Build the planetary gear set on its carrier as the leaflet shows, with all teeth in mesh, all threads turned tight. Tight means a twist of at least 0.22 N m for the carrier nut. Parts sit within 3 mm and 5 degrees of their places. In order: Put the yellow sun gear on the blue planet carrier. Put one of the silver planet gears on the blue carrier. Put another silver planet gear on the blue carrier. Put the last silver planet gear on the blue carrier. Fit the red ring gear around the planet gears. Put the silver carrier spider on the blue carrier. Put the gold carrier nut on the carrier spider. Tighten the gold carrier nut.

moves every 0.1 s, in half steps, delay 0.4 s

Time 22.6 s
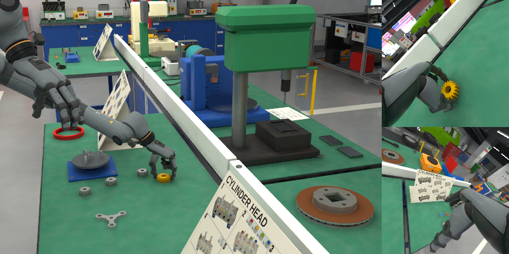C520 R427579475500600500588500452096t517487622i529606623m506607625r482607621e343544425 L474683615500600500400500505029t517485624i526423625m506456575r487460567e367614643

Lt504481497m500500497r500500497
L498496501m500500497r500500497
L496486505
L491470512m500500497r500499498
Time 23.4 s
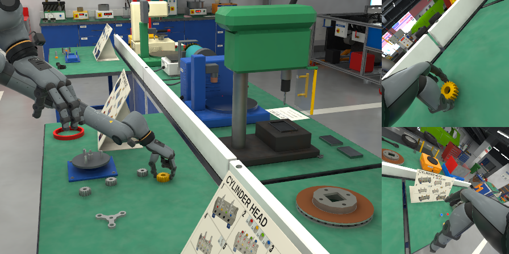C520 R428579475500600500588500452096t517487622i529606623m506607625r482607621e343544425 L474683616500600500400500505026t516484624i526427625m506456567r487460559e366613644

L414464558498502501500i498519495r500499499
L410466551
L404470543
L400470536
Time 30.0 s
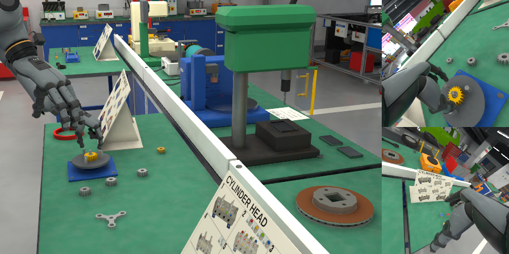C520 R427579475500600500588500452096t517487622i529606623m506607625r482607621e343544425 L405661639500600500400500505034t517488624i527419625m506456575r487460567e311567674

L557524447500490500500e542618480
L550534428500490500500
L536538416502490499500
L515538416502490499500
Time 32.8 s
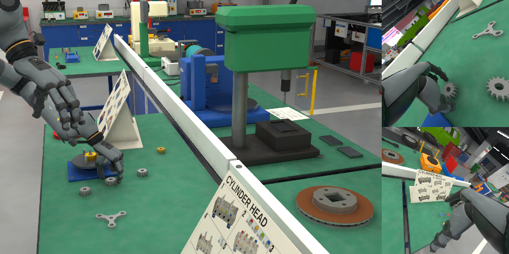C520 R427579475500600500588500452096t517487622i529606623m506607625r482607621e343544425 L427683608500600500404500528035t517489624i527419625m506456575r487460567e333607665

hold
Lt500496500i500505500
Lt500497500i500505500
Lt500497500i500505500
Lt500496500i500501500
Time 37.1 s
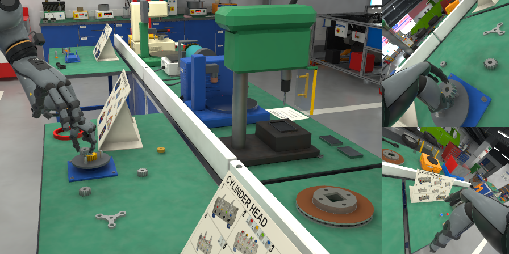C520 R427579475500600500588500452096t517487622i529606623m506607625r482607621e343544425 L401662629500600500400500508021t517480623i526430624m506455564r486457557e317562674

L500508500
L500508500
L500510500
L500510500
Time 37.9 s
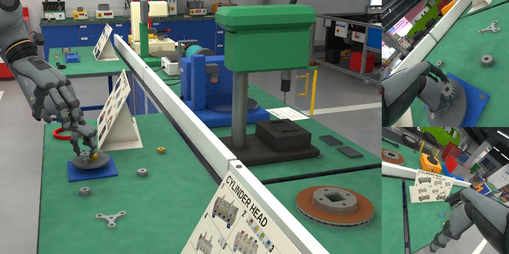C520 R427579475500600500588500452096t517487622i529606623m506607625r482607621e343544425 L401667629500600500401500513021t517480623i526430624m506455564r486457557e316568674

L500510500
L500508500
L499508498
L499508498
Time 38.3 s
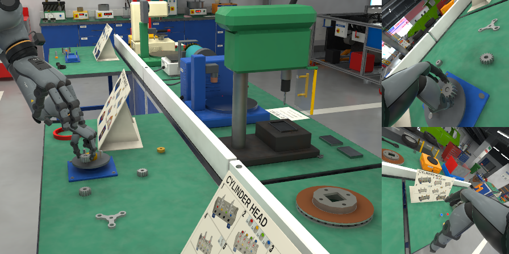C520 R427579475500600500588500452096t517487622i529606623m506607625r482607621e343544425 L401669629500600500401500513021t517480623i526430624m506455564r486457557e315571674

L500506500
hold
hold
L500502500500500500500
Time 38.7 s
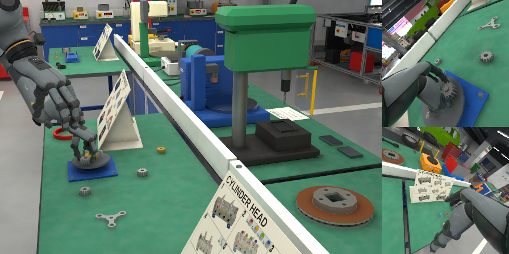C520 R427579475500600500588500452096t517487622i529606623m506607625r482607621e343544425 L401672629500600500401500513021t517480623i526430624m506455564r486457557e314574674

hold
L500500500
hold
hold
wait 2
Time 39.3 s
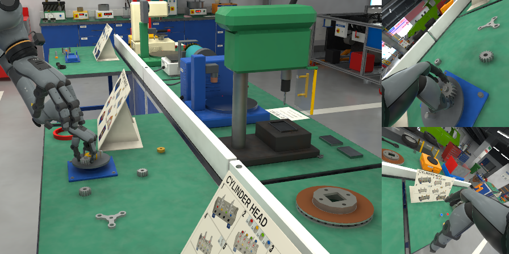C520 R427579475500600500588500452096t517487622i529606623m506607625r482607621e343544425 L401672629500600500401500513021t516480623i526430624m506455564r486457557e314575674

L500500500
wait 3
Lt502490499i499510498
Lt500499500i500501500
Lt500501500i500499500
Lt500501500i500498500
Lt500502500i500498500
Lt500502500i500498500
Lt501505500i501494500m500501504r500501503
Lt501504500m500501507r500501505
Lm500502508r500501505
Lm500500506r500501505
L500492500m500500504r500501505
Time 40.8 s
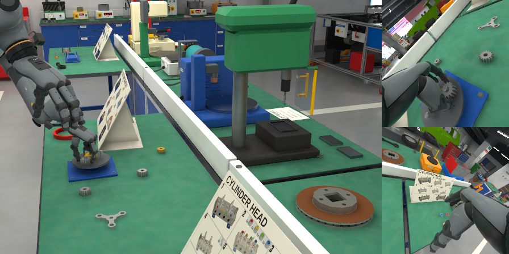C520 R427579475500600500588500452096t517487622i529606623m506607625r482607621e343544425 L401672629500600500401500513026t516483623i526426625m506455564r486457557e314575674

L500478500m500499503r500501504
L500466500t500502500i500498500
L499456498
L502460485500502500500
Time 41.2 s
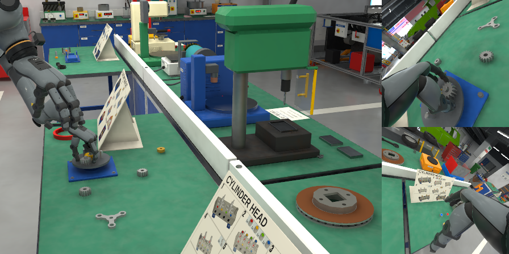C520 R427579475500600500588500452096t517487622i529606623m506607625r482607621e343544425 L401672629500600500401500513032t517487623i526421625m506457572r487459563e314575674

L507480456500508500500
L513498432500512500500
L518504413500516500500
L520510400500520500500
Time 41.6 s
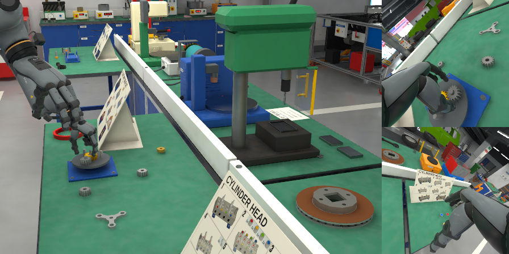C520 R427579475500600500588500452096t517487622i529606623m506607625r482607621e343544425 L401665629500600500401500512034t517488623i527420625m506456575r487460566e316566674

L519516395500522500500
L519526403500522500500
L515538416499520498500
L511544440499516498500
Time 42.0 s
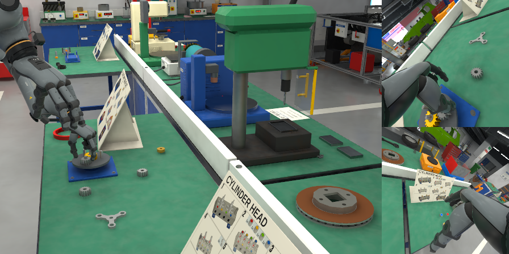C520 R427579475500600500588500452096t517487622i529606623m506607625r482607621e343544425 L403663615500600500402500521035t517488623i527419625m506456575r487460566e319576675

L506540471499510498500e518536483
L502528492
hold
L498502501500500500500
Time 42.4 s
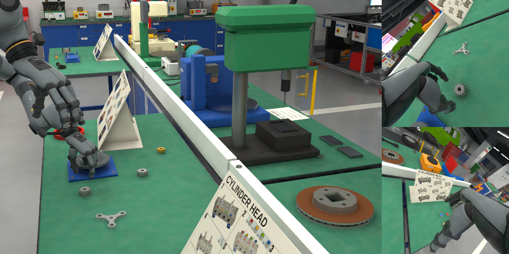C520 R427579475500600500588500452096t517487622i529606623m506607625r482607621e343544425 L407669594500600500407500536035t517488623i527419625m506456575r487460566e327599669

hold
hold
L503516498
L505532497
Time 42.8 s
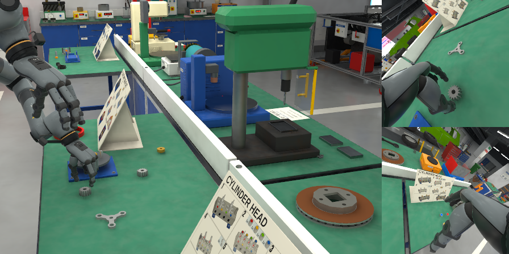C520 R427579475500600500588500452096t517487622i529606623m506607625r482607621e343544425 L408675590500600500409500541035t517488623i527419625m506456575r487460566e330604667

L503536498
L500532500
L497520499
hold
L500500500
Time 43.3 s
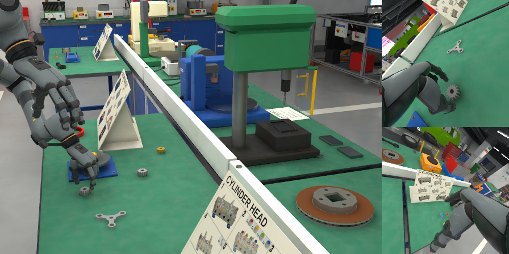C520 R427579475500600500588500452096t517487622i529606623m506607625r482607621e343544425 L409679589500600500409500541035t517488623i527419625m506456575r487460566e330606666

Lt500496500i500503500
Lt500494500i500505500
hold
Lt500496500i500505500
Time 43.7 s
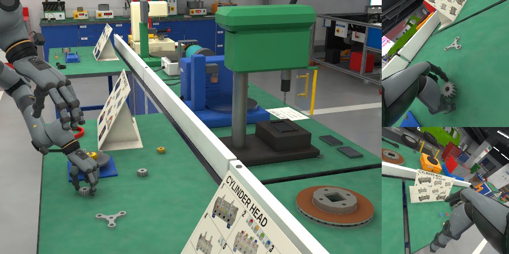C520 R427579475500600500588500452096t517487622i529606623m506607625r482607621e343544425 L408683589500600500409500541035t517488623i527419625m506456575r487460566e329609664

Lt500497500i500504500
Lt500497500i500504500
Lt500497500i500501500
Lt500496500i500499500
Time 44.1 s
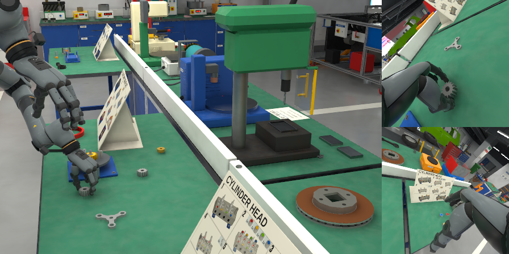C520 R427579475500600500588500452096t517487622i529606623m506607625r482607621e343544425 L409683589500600500409500541028t517484623i526423625m506456575r487460566e329609664

Lt500497500i500504500
Lt500491499i499511498m500500498r500500498
Lt501485497i498518496m500500497r500500497
Lt502483496i499518495
Lt503481496i499518496m500500497r500500497
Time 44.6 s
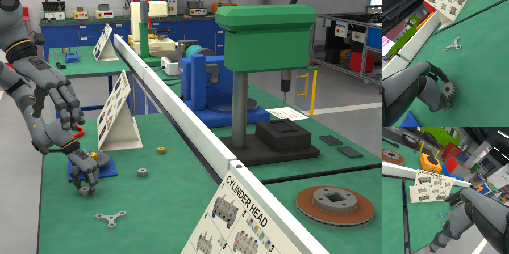C520 R427579475500600500588500452096t517487622i529606623m506607625r482607621e343544425 L409683589500600500409500541023t517480624i526426625m506456575r487460566e329609664

Lm500500497r500500497
Lm500500497
Li499517495m500500497r500500497
hold
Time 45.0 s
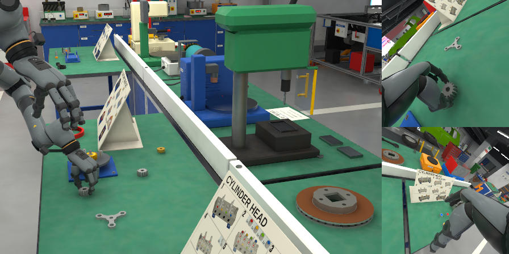C520 R427579475500600500588500452096t517487622i529606623m506607625r482607621e343544425 L409683589500600500409500541020t516479623i526430625m506456572r487460564e329609664

L500498500m500500497r500499497
L501486502
L506470506500502500500m500500497r500499498
L519454517498506501500
L530444531498510501500
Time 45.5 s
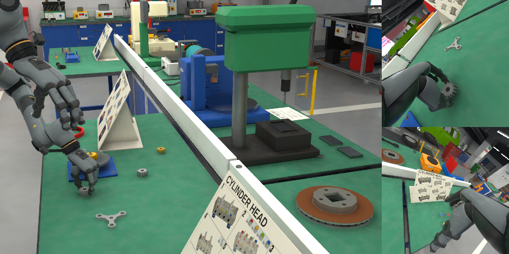C520 R427579475500600500588500452096t517487622i529606623m506607625r482607621e343544425 L409683589501600500409500541020t515479623i526430625m506456568r487459560e329609664

L542442552500514500500t504482496m500499499r500499499
L547448567500516500500
L540456579501516502500
L531462587500516500500
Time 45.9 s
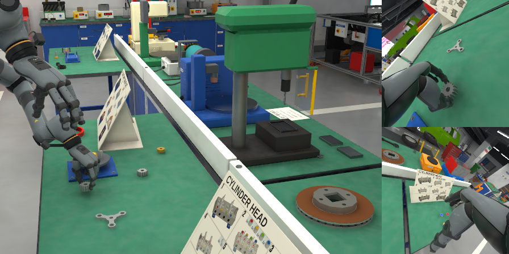C520 R427579475500600500588500452096t517487622i529606623m506607625r482607621e343544425 L410678591500600500409500542020t515479623i526430625m506456565r487458557e331604667

L518468594500516500500
L507472598500514500500
L492478596500514500500
L478486592500514500500
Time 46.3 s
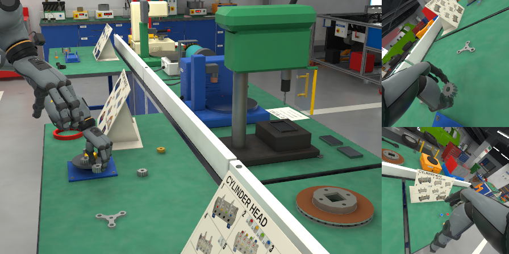C520 R427579475500600500588500452096t517487622i529606623m506607625r482607621e343544425 L419668603500600500414500552020t516479623i526430625m506455564r486457556e335585672

L467494582501514502500t505481496
L464500568501512502500
L471508545501508502500
L479514524
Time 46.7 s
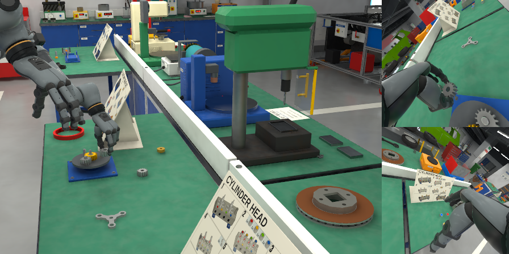C520 R427579475500600500588500452096t517487622i529606623m506607625r482607621e343544425 L421661626500600500422500563020t516479623i526430625m506455564r486457556e334566674

L490510511
L498502504500502500500
L499500498
hold
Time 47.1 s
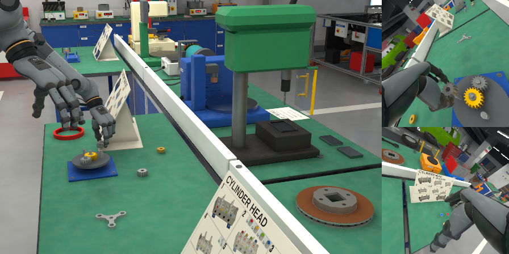C520 R427579475500600500588500452096t517487622i529606623m506607625r482607621e343544425 L415660641501600500428500569020t517479624i526430625m506455564r486457556e330558673

hold
hold
L500500500500498500500
L501504497500492500500
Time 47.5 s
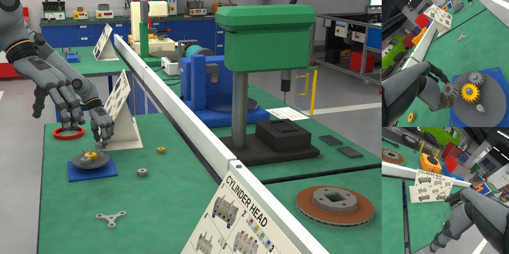C520 R427579475500600500588500452096t517487622i529606623m506607625r482607621e343544425 L413662642500600500429500570020t517479624i526430625m506455564r486457556e330558673

L500508496500490500500
L500510496500490500500
L501510497500492500500
L501510497
L499510498
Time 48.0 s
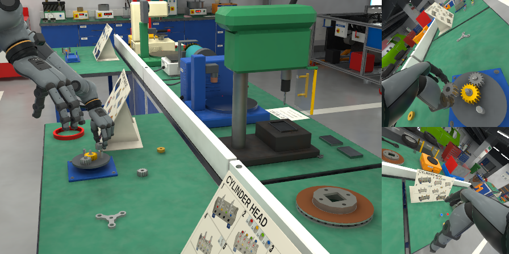C520 R427579475500600500588500452096t517487622i529606623m506607625r482607621e343544425 L413663641500600500426500567020t517479624i526430625m506455564r486457556e330558673

L500510500
L500510500
L500510500
L500508500
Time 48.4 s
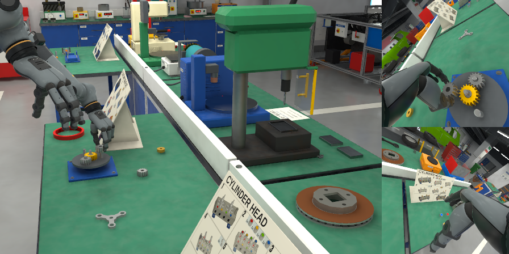C520 R427579475500600500588500452096t517487622i529606623m506607625r482607621e343544425 L414665641500600500423500564020t517479624i526430625m506455564r486457556e330559673

L500508500
L499510498
L497510499
L498510501
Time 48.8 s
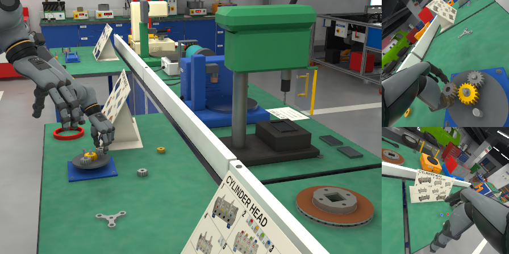C520 R427579475500600500588500452096t517487622i529606623m506607625r482607621e343544425 L414668641500600500423500564020t517479624i526430625m506455564r486457556e331561674

L500510500
L500510500
L500510500
L500508500
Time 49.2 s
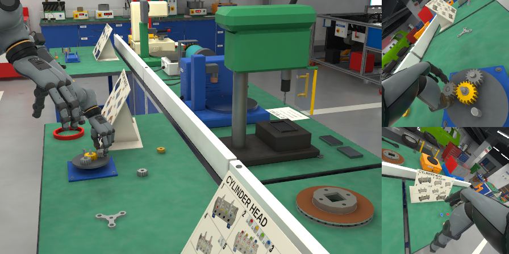C520 R427579475500600500588500452096t517487622i529606623m506607625r482607621e343544425 L414670641500600500423500564020t517479624i526430625m506455564r486457556e331563674

hold
L500498500
hold
L500500500
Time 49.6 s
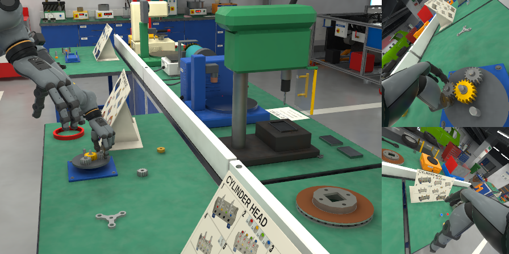C520 R427579475500600500588500452096t517487622i529606623m506607625r482607621e343544425 L414672641500600500423500564020t517479624i526430625m506455564r486457556e332565674

hold
hold
hold
Lt502487497i499512497
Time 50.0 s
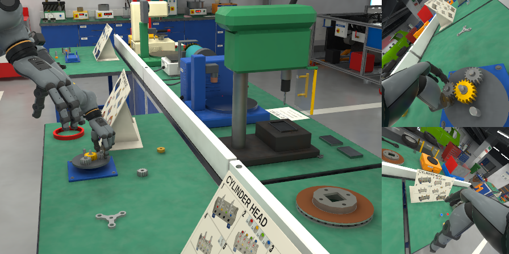C520 R427579475500600500588500452096t517487622i529606623m506607625r482607621e343544425 L414672641500600500423500564020t517479624i526430625m506455564r486457556e332565674

Lt501496499i500504499
Lt500501500i500499500
Lt500501500i500499500
Lt500502500i500498500
Lt500502500i500498500
Lt501506500i501494500m500501502r500501502
Li501494500m500501506r500501505
Lt500504500m500500506r500501505
Lm500500506r500501505
L500496500m500500505r500501505
L500482500m500501505r500501505
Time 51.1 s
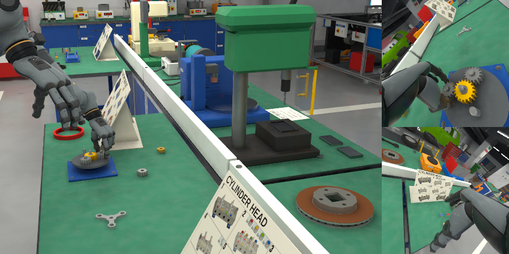C520 R427579475500600500588500452096t517487622i529606623m506607625r482607621e343544425 L414672641500600500423500564026t517483624i526426625m506455564r486458557e332565674

L500466500t500502500i500498500
L500450500
L505442501500498500500
L522456510498490501500
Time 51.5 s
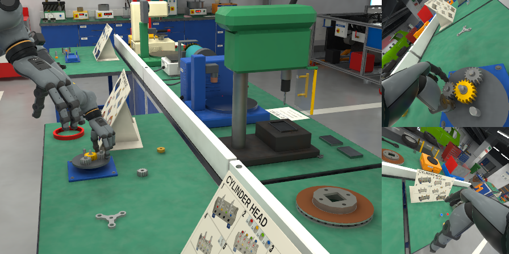C520 R427579475500600500588500452096t517487622i529606623m506607625r482607621e343544425 L414672641500600500423500564032t517487624i526421625m506456571r487459563e332564674

L541476518498480501500
L561494520500472500500
L574504519500466500500
L580514506500464500500
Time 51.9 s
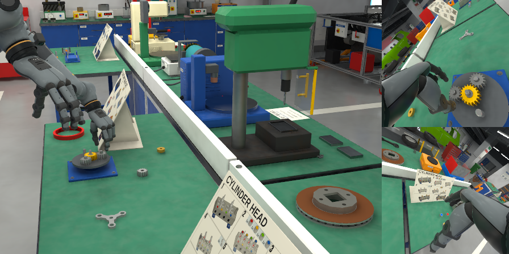C520 R427579475500600500588500452096t517487622i529606623m506607625r482607621e343544425 L414662641501600500423500563034t517488624i527419625m506457575r487460566e329557673

L581520491500464500500
L576526476499464498500
L569530464501462497500
L560532453502462499500
